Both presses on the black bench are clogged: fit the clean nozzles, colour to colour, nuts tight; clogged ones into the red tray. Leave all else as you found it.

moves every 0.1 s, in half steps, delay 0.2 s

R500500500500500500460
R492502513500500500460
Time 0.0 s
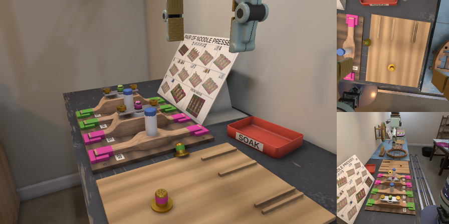C522 R510516348500600500543500410176e420356358

R481504534500500500460
R469506558500500500460
R460508579500500500460
R450510590500500500460
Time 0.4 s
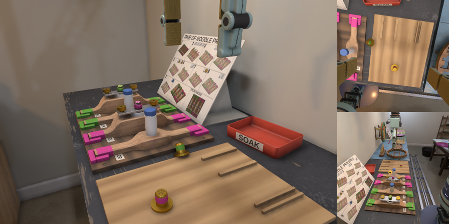C522 R506517355500600500543500409146e418355361

R448510593500498500460
R450510592502498500460
R450512592504500503460
R450514594504500503460
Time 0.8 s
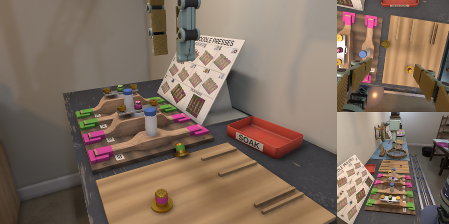C522 R495520375501600498543498410088e412351371

R450514594504500503466
R448512593
R450514592
R450516594506498503500
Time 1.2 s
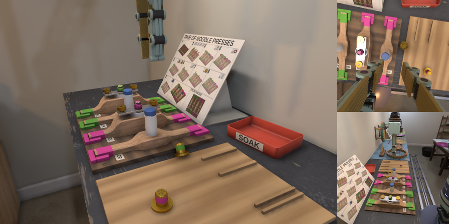C522 R484523396501600498543498410040e407350381

R452518594
R450522592
R450524590
R459526575
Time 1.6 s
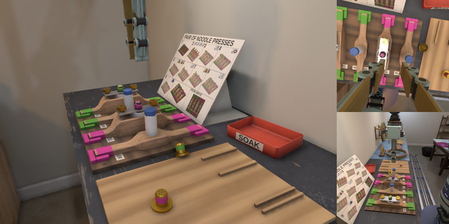C522 R473527416501600498543498410040e404350392

R470528554
R485520532
R494508511
hold
